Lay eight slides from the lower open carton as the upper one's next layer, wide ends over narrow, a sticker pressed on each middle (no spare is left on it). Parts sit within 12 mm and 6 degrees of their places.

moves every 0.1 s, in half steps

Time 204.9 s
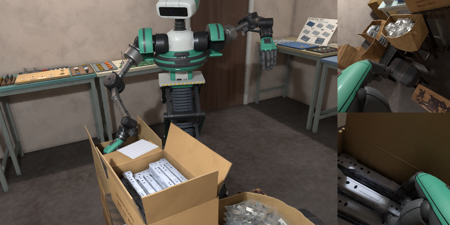C523 R427687526505598479410495457008t516531624i515565625m507544571r490540563l479539557e419614623 L618592601500600500513500599096t515512623i521394624m504394625r487393622l472396602e630550708

Rt505539481m500500497r500500497l501501498
Rm500500497r500500497l500500498
Ri507462480m500500497r500500497l500500498
R498496499
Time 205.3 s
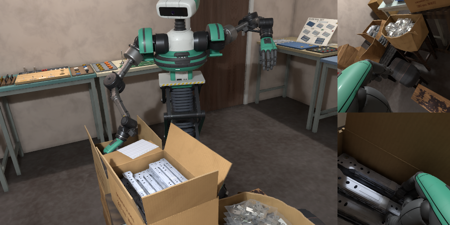C523 R427687526505598479410495457008t516531624i516565625m507544568r490540560l479540554e419614623 L618592601500600500513500599096t515512623i521394624m504394625r487393622l472396602e630550708

R498472499m500500497r500501497l500501498
R500440500t504535483i506465483m500500497l500501498
R508410501501500498500t504537482i506464482e467468502
R511396504501500496500t505538480i507462480m500501498r500501499l500501499e467462502
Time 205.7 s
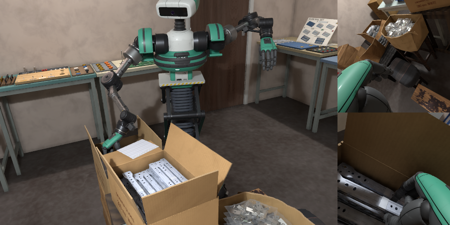C523 R427677526505598479410496457008t515531624i516565625m507544564r490541557l478541552e415611624 L618592600500600500513500599096t515512623i521394624m504394625r487393622l472396602e630550708

R510402506501500496500l500501499e471468503
R506418513501498496500r500501499e474474507
R493444534503500497500e465476523
R478460556501500496500
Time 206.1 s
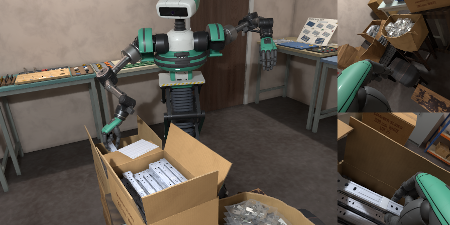C523 R428660530507598480410498457008t514532623i515565625m507545563r490542556l478542551e408605626 L618592600500600500513500599096t515512623i521394624m504394625r487393622l472396602e630550708

R470464574
R467450577501500498500
R477414553501500498500
R485384520501502498500
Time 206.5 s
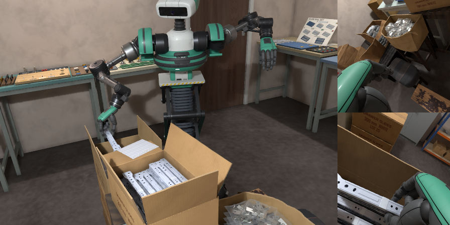C523 R422649544509598480410499457008t514532623i515565625m507545563r490542556l478542551e397596638 L617592601500600500513500599096t515512623i521394624m504394625r487393622l472396602e630550708

R482368486501506498500
R472370463503510499500e507474466
R459374447503516499500e519478447
R455384441500518500500
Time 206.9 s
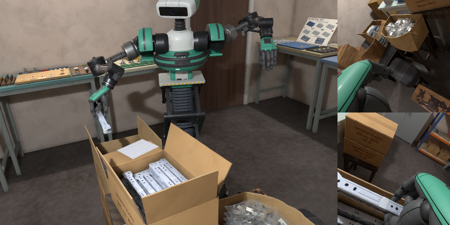C523 R418626539508598481408500462008t514532623i515565625m507545563r490542556l478542551e397590632 L618592600500600500513500599096t515512623i521394624m504394625r487393622l472396602e630550708

R460402445500516500500
R470424458500512500500
R483456478500508500500
R494482493
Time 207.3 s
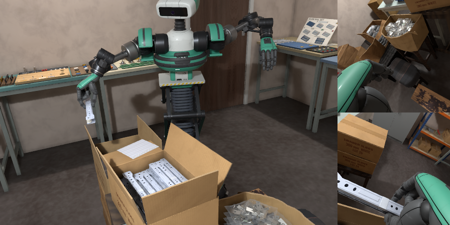C523 R409607529506598481404501473008t514532623i515565625m507545563r490542556l478542551e403587622 L618592600500600500513500599096t515512623i521394624m504394625r487393622l472396602e630550708

Rt507538481r499501500
R499498502497500501500
hold
hold
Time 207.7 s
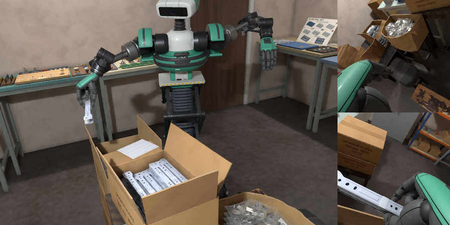C523 R409607529506598480404500473008t516532624i515565625m507545563r489543556l478542551e403587622 L618592600500600500513500599096t515512623i521394624m504394625r487393622l472396602e630550708

hold
hold
R502498501
hold
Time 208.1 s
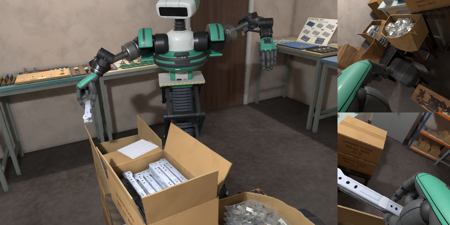C523 R409607528506598480404500473008t516532624i515565625m507545563r489543556l478542551e403587622 L618592600500600500513500599096t515512623i521394624m504394625r487393622l472396602e630550708

hold
B502500503
B506499512
B513497526
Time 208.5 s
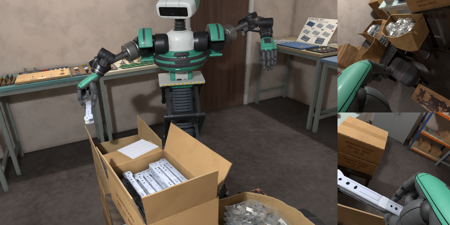C523 R411607526506598480404500471008t516532624i515565625m507545563r489543556l478542551e404587619 L619592601500600500511500599096t515512623i521394624m504394625r487393622l472396602e629550709

B520495540
R500502494 B526494552
B531494561
B536494569
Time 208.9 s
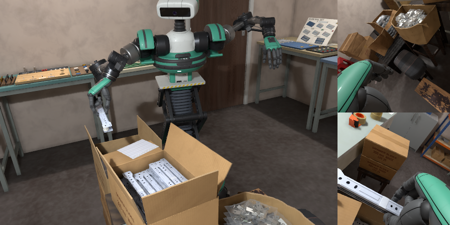C523 R432607502509598481409500458008t516532624i515565625m507545563r489543556l478542551e411587593 L627592606500600500497500600096t515512623i521394624m504394625r487393622l472396602e622550714

B538494574
B538493576
B538493575
B536493572
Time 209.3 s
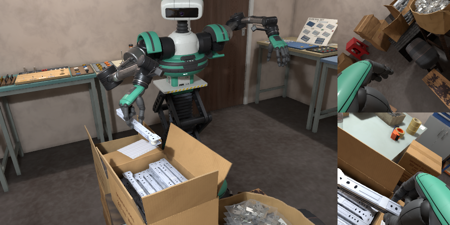C523 R466607475512598483419500441008t516532624i515565625m507545563r489543556l478542551e431587556 L637592615500600500478500597096t515512623i521394624m504394625r487393622l472396602e609550721

B533494565
B528495556
B523495545
B516496532
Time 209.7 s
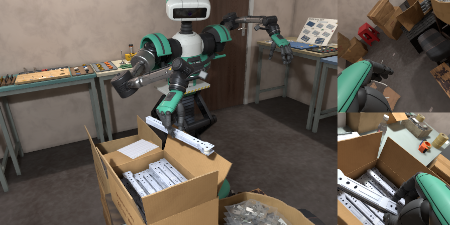C523 R505607455515598486432500427008t516532624i515565625m507545563r489543556l478542551e451587532 L646593625500600500459500591096t515512623i521394624m504394625r487393622l472396602e599550724

B509498517
hold
hold
hold
